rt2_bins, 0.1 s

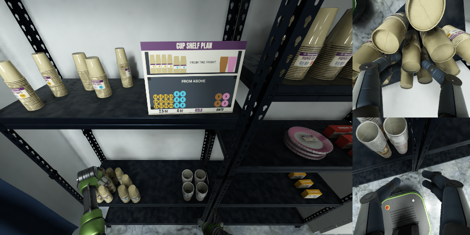R 332 -171 753, 52 -12 -84, -18 -98 3, 44, tips 0 -31 145, 12 30 146, -12 31 146. L 567 473 722, 20 -16 -97, 64 77 1, 43, tips 0 31 145, 12 -29 146, -12 -30 147. Base. Head 0 38. Camera 118 1 1597, 79 0 -62, 0 -100 0

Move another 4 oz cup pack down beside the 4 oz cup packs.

0 133 136 139 131 128 133 123 128 127 128 128 129 128 128 129 128 126 129 136 128 128 128 167 128 128 128 128 128 128 128 128 128 128 128 128 128 128
